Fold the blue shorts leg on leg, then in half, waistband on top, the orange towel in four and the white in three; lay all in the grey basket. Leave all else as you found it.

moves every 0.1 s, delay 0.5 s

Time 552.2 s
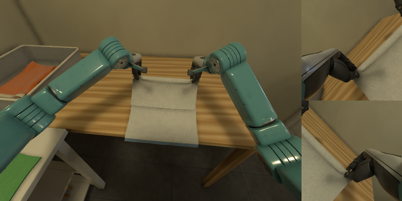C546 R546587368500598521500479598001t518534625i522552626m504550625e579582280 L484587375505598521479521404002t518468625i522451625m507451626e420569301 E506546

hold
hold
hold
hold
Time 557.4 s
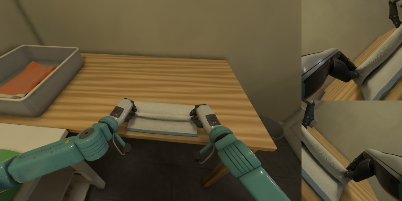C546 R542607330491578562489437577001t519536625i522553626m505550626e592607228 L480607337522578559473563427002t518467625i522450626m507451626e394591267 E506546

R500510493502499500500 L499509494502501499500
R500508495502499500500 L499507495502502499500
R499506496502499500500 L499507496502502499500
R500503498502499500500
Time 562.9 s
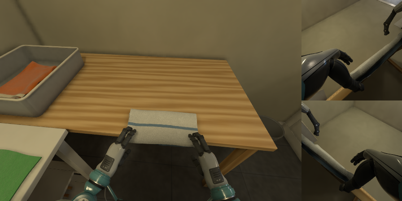C546 R538619304481550584489414549078t515501625i521593626m504593625e556605182 L479619310537550578479586454078t515500625i521407625m504407625e389597239 E506546

R501503504503499500500e500503506 L500503503502500499500
Re500502503 L500502502502500499500
hold
hold
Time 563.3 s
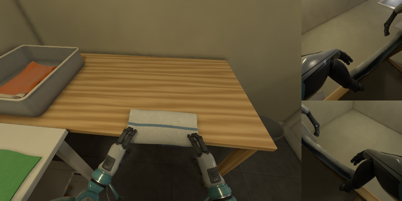C546 R537622306479547586489412546078t515501625i521593626m504593625e552606184 L479622312539546580479589459078t515500625i521407625m504407625e390598241 E506546

hold
hold
hold
R499501501
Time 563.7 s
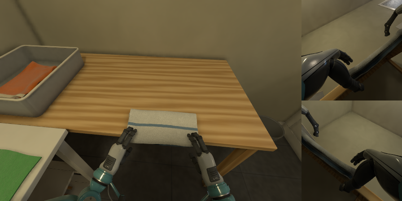C546 R538623307479544587489410543078t515501625i521593626m504593625e551607187 L479623313539544581481590461078t515500625i521407625m504407625e391599242 E506546

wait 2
R499500500
hold
R499499501 L500500501
R500499504 L500499504
R502499507501500500500 L500499507
R503499510 L500499510
R503499511 L500499512501500499500
R502499512 L499499513
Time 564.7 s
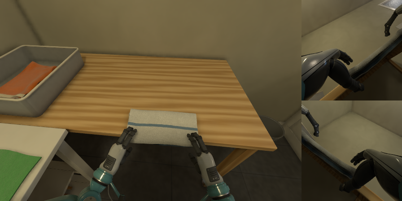C546 R537623307479544587489410543078t515501625i521593626m504593625e551608187 L479623313539544581481590461078t515500625i521407625m504407625e391599242 E506546

R502499512501500500500 L499499513
R502499510 L499500510
R501500507 L500500508
R501500504 L499500505
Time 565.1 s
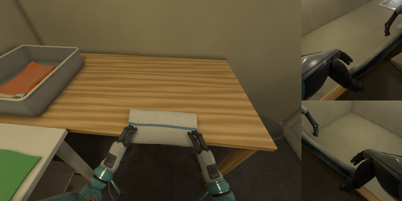C546 R538623310479543588489410542078t515501625i521593626m504593625e552609189 L480623316539544581481590461078t515500625i521407625m504407625e392599243 E506546

hold
hold
hold
R500499500t500504500i500496500m500495500 L500499500t500496500i500505500m500505500
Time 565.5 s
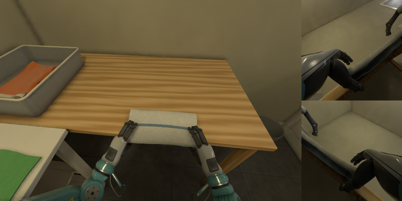C546 R539622314479542588489409541078t515501625i521593626m504593625e554611193 L480622321540543581481590462078t515500625i521407625m504407625e393599245 E506546

hold
R500498500t500504500i500496500m500495500 L500498499t500496500i500505500m500505500
R500497500t500504500i500496500m500495500 L500497499t500496500i500505500m500505500
R500497499t500499500i500496500m500495500 L499497500501500500500t500496500i500505500m500505500
R500497499i500496500m500495500 L499497500t500501500i500505500m500505500
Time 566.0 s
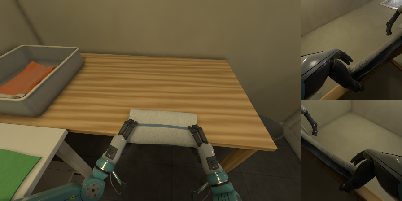C546 R540622315479542588489409541078t515501625i521593626m504593625e554611194 L479622322540543581481591462078t515500625i521407625m504407625e393599246 E506546

R500497499i500496500m500495500 L499497499i500505500m500505500
R500498499i500496500m500495500 L499497499i500505500m500505500
R501498499i500495500m500495500 L500498499i500505500m500505500
R501498499i500495500m500495500 L500498499i500505500m500505500
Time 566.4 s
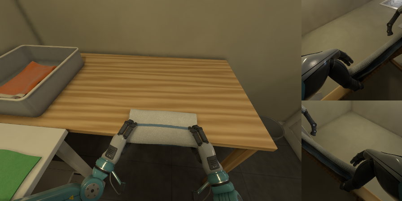C546 R540621315479543588489410541069t515503624i521588626m504586625e555611194 L479621322540543581481590462067t515496625i521414625m504414625e393599246 E506546

R501497498i500495500m500495500 L500498499i500505500m500505500
R500497498i500495500m500495500 L499497499i500505500m500505500
R500498499i500495500m500495500 L499497498i500505500m500505500
R500498499i500495500m500495500 L499498498i500505500m500505500
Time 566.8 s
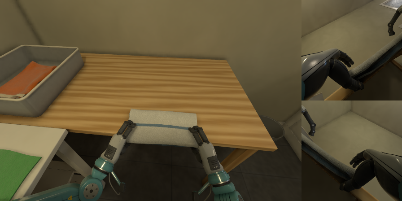C546 R540620315479542588489409541064t515502624i521583626m505580625e555611193 L479620321540542582482591462063t516497625i521420625m504420625e392599246 E506546

R501498498i500494500m500495500 Li500505500m500505500
Ri500494500m500495500 L500499499i500505500m500505500
R500500499i500494500m500495500 L500500498i500505500m500505500
R500501499i500494500m500495500 Li500505500m500505500
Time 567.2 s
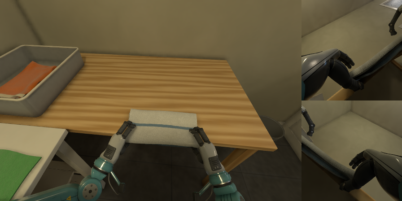C546 R540619314479542588489409541057t515503625i521576626m505574625e556610192 L479619321540542582482591462056t516497625i521427625m504427625e391598245 E506546

R500501498i500494500m499495500 L499501499i500505500m500505500
Ri500494500m499495500 L499501499i500505500m500505500
R501502499i500494500m500495500 L499502499i500505500m500505500
Ri500494500m500494500 L499502499i500505500m500505500
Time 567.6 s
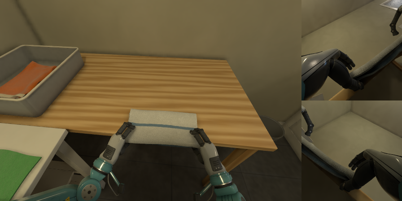C546 R540618313479542588489409541051t515503625i521570626m505568625e556610192 L479618320540542582482591462050t515497625i521432625m504432625e391598245 E506546

R500503499i500494500m500494500 L499502499i500505500m500505500
R500502499i500494500m500494500 L500502499i500505500m500505500
R500502499i500494500m500494500 L500503499i500505500m500505500
R501503499i500493500m500494500 L500503499i500506500m500506500
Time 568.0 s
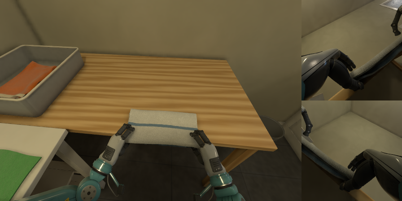C546 R540619313479542588489409541045t515503625i521563626m504562626e556610191 L478619320540542582481591462044t515497625i521438625m505438625e391598245 E506546

Ri500493499m500494499 Li500506500m500506500
R500502500i500493498m500493499 L499502500i500506499m500506499
Rt500513500i499492497m501495497 Lt500498500i500505499
Rt501525498i499486493m501492495 L500501500t500486500i499508497m500505497
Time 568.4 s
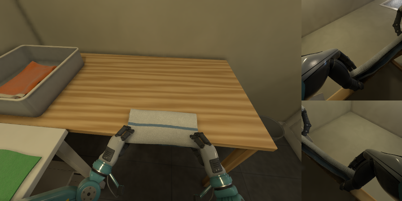C546 R541620313479542588489409541038t515503625i521556626m504555626e556610191 L478620319540542582482591462038t515497625i521444626m505444626e391598245 E506546

Rt502534495i498480490m501488493 Lt501475498i499515493m500509495
Rt502530494i497481491m501488495 Lt502465494i497522489m501515493
Rt501521494i496485492 Lt502470493i497518491
Rt502522494i497485492 Lt501477494i496513493m501509496
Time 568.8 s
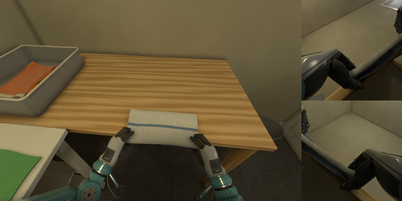C546 R541620312479542588489409541033t515503625i521550626m504551627e555610191 L478620319540542582482591463034t515497625i521449626m504448627e391598245 E506546

R501504500t502524493 Lt502478494i497515492
Rt502524493 Lt502478494
Rt502525492 Lt502477493
hold
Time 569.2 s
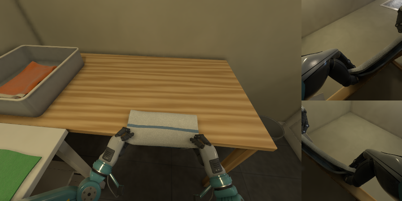C546 R540620313478542588489409540007t515523624i521544623m503546624e555610192 L478619319540541582482591463006t516477623i522457623m504455624e391598245 E506546

R501501501498501500500 L500501500498500501500
R501497501497501500500 L500498500497500502500
R501493502497501500500 L500494501497499502500
R500490502497501499500 L500490502497499501500
R500486503497501499500 L500487503497499501500
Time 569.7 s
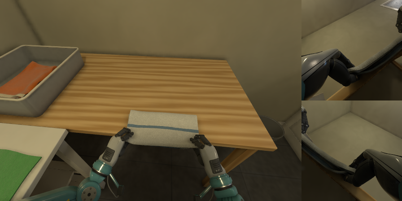C546 R541620312478542588489409540006t516525624i521545624m502546625e555610191 L478619319540541582482591463005t515474623i521455624m505454625e391598245 E506546

R500484503t502521494i497486493m502493496 L500485504498499501500
R501484504497501500500t501514497i498490495m502495497 L501484504497499501500
R501484506496502499500t500508498i498493497m502497498 L501483506497499502500
R501482508496502499500 L501482508497498502500
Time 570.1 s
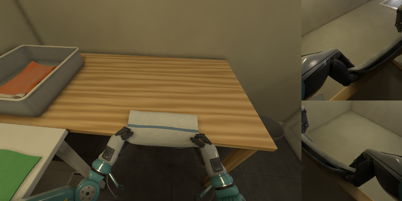C546 R541618313479544587490410543005t516525623i521545624m503546625e557610191 L478618319539544581481590461004t516474623i521455624m505455624e390598244 E506546

R501481510496502499500 L501481511496498501500
R501480512496502499500 L501480513496498501500e500496514
R501480514496502499500t501512498i500491496m500495498 L501479514497498502500e500495517
R501480515496501499500t501516496i500490495m500495497 L501479514497498502500e501495518
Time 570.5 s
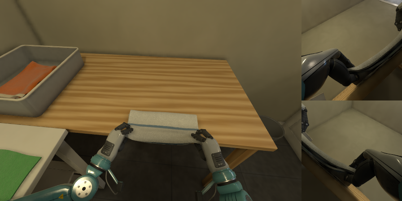C546 R541612314481548586490412547005t516525624i521545624m503545625e565610191 L478612321537548580480588457004t516474623i521456624m505455624e389597244 E506546

R502480515496501499500t501513497i500492496 L502480515496498502500
R502480517496502499500t501516496i499490495m501495497 L502480517496498501500
R502481519496503500500t501518496i499488494m501494497 L502480519496498501500
R502481521496502499500t500515496i498490495m501495497 L502481521496498501500
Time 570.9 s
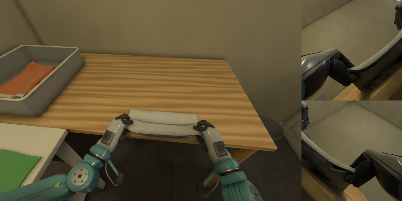C546 R541605318484553583490415552007t516524623i519545624m504546625e579610199 L479605325534553578479585451004t516474623i521456623m505455624e389596248 E506546

R502480523496502499500t501518496i498488494m501494497 L503481523496498502500
R503480524496502499500t501520494i499486493m502494496 L503481524496497502500
R503480524496503500500t502523493i499484492m502493496e504492539 L502480524496497501500
R502480523496503500500t502524492i498484491 L502479523496498501500
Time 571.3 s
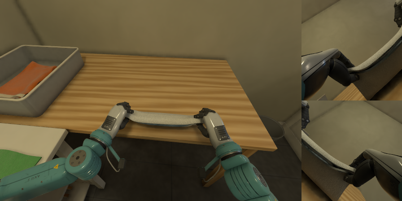C546 R542596325487558580490419557006t516524623i522545624m504545624e590608214 L479596331530558576479582446004t516474623i521456623m505455624e391594256 E506546

R502480522496502499500 L502479522497498502500
R502478519497502499500m501492495 L502479520497498501500e508486524
R502477518498502500500 L502477518498498501500
R502476517 L501476517499498501500
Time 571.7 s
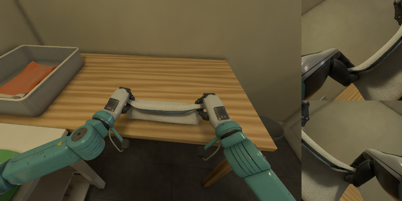C546 R543588334490563577491422562005t516525624i521545624m503545625e593606230 L481589341526563573479578441004t515474623i521456623m505455624e394592267 E506546

R502475518499501500500 L501474517499498500500
R502473517498502500500 L502474517498498500500
R502473517 L502473517t502477493
R502474515499502500500 L501474516499499501500
